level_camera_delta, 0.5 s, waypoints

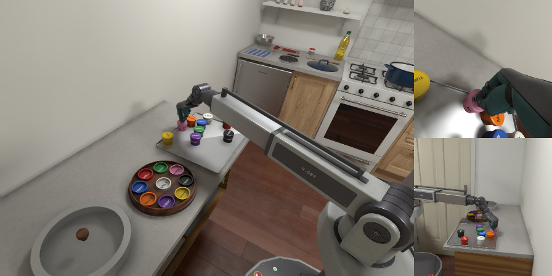R -70 640 996, 0 100 0, -67 0 74, 0, tips 15 44 121, 23 51 120, 6 50 122, -8 29 71, -16 30 62. Camera 1565, 5 60 80, 100 -9 0

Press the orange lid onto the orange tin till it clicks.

R533484533500500500500t502516493i499495499m499492496r500499493l500501496
